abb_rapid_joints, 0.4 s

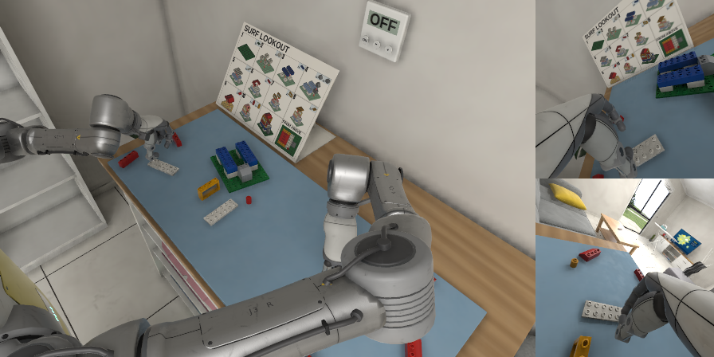R joints 85 51 -101 70 -75 103 -1, 587 -307 856, 0 0 -100, -85 -53 0, 0, tips 19 44 122, 19 59 124, 7 47 80, -11 43 71. L joints 28 57 -36 134 28 -96 75, 561 296 872, 1 0 -100, -96 -28 -1, 18, tips 16 -26 122, 18 -73 124, 7 -47 80, -11 -44 71. Torso joints 659. Base. Camera 181 -453 1585, 51 46 -73, 66 -75 0
T_ROB_R: MoveAbsJ [85.1,51.4,-101.0,70.3,-74.6,102.9,-0.5], vmax, fine, tool0;
T_ROB_R: g_MoveTo 0.0;
T_ROB_R: Set_thumb [18.5,43.6,122.1];
T_ROB_R: Set_index [19.3,59.0,124.0];
T_ROB_R: Set_middle [7.0,47.1,79.8];
T_ROB_R: Set_ring [-11.0,43.3,71.5];
T_ROB_L: MoveAbsJ [27.7,57.0,-36.5,133.6,28.2,-96.2,75.1], vmax, fine, tool0;
T_ROB_L: g_MoveTo 17.6;
T_ROB_L: Set_thumb [15.6,-26.1,122.4];
T_ROB_L: Set_index [17.9,-72.6,123.8];
T_ROB_L: Set_middle [6.7,-47.2,80.3];
T_ROB_L: Set_ring [-10.6,-43.7,70.9];
Set_torso [659.2];
Set_base [0.0,0.0,0.0];

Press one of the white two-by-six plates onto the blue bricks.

T_ROB_R: MoveAbsJ [85.2,51.6,-100.9,70.2,-74.2,103.2,0.0], vmax, fine, tool0;
T_ROB_R: Set_thumb [18.7,46.6,120.4];
T_ROB_R: Set_index [20.3,55.0,121.9];
T_ROB_R: Set_middle [7.0,47.1,77.8];
T_ROB_R: Set_ring [-11.0,43.3,69.5];
T_ROB_L: MoveAbsJ [27.2,57.0,-36.6,133.8,27.7,-96.1,75.2], vmax, fine, tool0;
T_ROB_L: g_MoveTo 12.6;
T_ROB_L: Set_thumb [16.1,-29.8,122.5];
T_ROB_L: Set_index [17.8,-69.6,123.8];
T_ROB_L: Set_middle [6.7,-47.2,80.4];
T_ROB_L: Set_ring [-10.6,-43.7,71.0];
